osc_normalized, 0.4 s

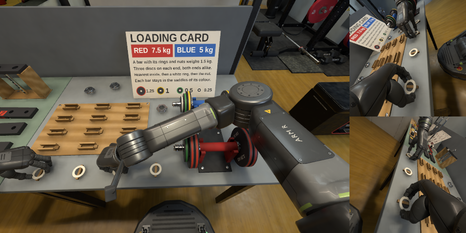R 279 195 817, 0 0 -100, 27 96 0, 34, tips 15 20 125, 24 69 126, 6 69 125, -10 42 59, -22 41 54. L 278 466 817, 0 0 -100, -50 87 0, 34, tips 15 -21 124, 24 -70 125, 6 -70 125, -10 -41 58, -22 -41 52. Base. Head -2 47. Camera 112 1 1324, 62 -2 -79, -3 -100 1

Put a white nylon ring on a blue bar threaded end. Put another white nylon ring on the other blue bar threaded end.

[0.103, -0.126, 0.315, 0.138, 0.092, -0.238, 0.59, 0.000, 0.000, 0.000, 0.000, 0.000, 0.000, 0.000, 0.000, 0.000, -0.001, 0.005, -0.007, -0.002, 0.000, -0.006, 0.119, -0.200, 0.168, -0.182, 0.105, 0.263, 0.59, 0.000, 0.000, 0.000, 0.000, 0.000, 0.000, 0.000, 0.000, 0.000, 0.000, 0.000, 0.000, 0.000, 0.000, 0.000, 0.000, 0.000, 0.000, 0.000, 0.000]
